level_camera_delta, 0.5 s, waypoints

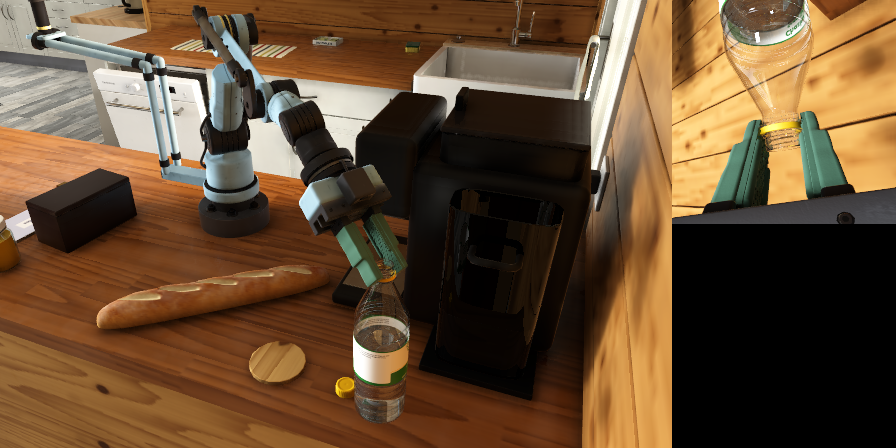R 54 375 528, 46 60 -65, 81 0 58, 27. Camera 633, 0 51 86, 100 1 0

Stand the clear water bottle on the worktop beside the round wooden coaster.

R330498596500541500495
